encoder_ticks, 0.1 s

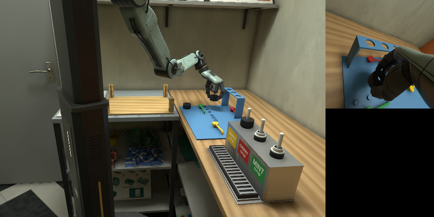R joints -23 34 63 -40 -96 86, 705 119 97, 2 -4 -100, 38 -92 5, 44, tips 20 24 148, 31 87 150, 8 87 150, -13 49 70. Torso joints 771. Base. Camera -309 -800 533, 53 77 -37, 83 -56 3
1787,2439,2769,1593,951,3022,44,20,24,148,31,87,150,8,87,150,-13,49,70,771,0,0,2048

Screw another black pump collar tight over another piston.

1809,2385,2900,1592,928,2930,29,21,43,145,30,78,149,8,79,147,-13,50,68,771,0,0,2048
